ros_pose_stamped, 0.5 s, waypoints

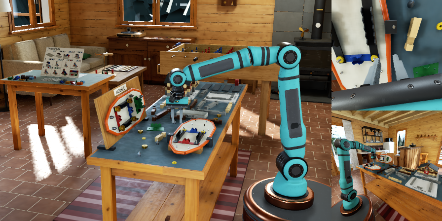R 677 -51 96, 0 0 -100, 97 -23 0, 29. Base. Camera 965 1904 735, -11 -95 -28, -99 12 0
pose: {position: {x: 0.6769, y: -0.0508, z: 0.0964}, orientation: {x: -0.783, y: -0.622, z: 0.000, w: 0.000}}
gripper: {position: 0.0287}
base: {forward: 0.0000, left: 0.0000, turn_left: 0.000}

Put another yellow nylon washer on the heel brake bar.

pose: {position: {x: 0.8362, y: -0.0587, z: 0.0795}, orientation: {x: -0.820, y: -0.572, z: 0.000, w: -0.001}}
base: {forward: -0.0001, left: -0.0001, turn_left: 0.000}
